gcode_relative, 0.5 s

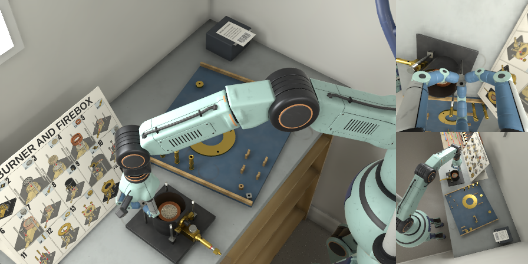R 470 465 103, 0 -2 -100, 97 -24 0, 13, tips 0 -15 132, 13 7 132, -13 7 132. Base. Camera -48 901 1229, 39 -49 -78, -79 -61 0

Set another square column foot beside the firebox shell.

G91 G1 X0.0 Y0.1 Z-9.3 A0.0 B0.0 C0.0 S0.0
